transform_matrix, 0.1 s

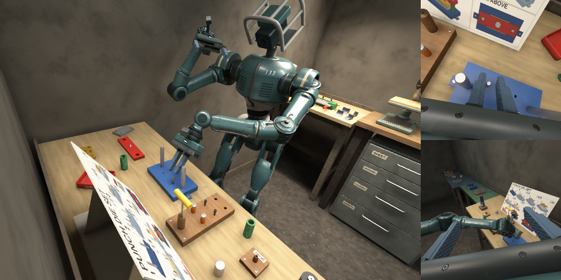R 356 -111 459, 66 72 -21, 75 -65 14, 110. L 654 -3 91, 64 -2 -76, -4 -100 0, 19. Base. Camera 1111 440 594, -72 -48 -50, -60 79 11
right matrix: 0.035 0.748 0.663 0.356 0.254 -0.649 0.718 -0.111 0.967 0.143 -0.212 0.459; gripper: 0.110
left matrix: 0.764 -0.040 0.644 0.654 -0.033 -0.999 -0.023 -0.003 0.644 -0.004 -0.765 0.091; gripper: 0.019
base: 0.000 0.000 0.000

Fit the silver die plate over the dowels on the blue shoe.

right matrix: 0.035 0.748 0.663 0.356 0.254 -0.649 0.718 -0.111 0.967 0.143 -0.213 0.459
left matrix: 0.767 -0.083 0.636 0.630 -0.065 -0.997 -0.052 0.003 0.638 -0.001 -0.770 0.100
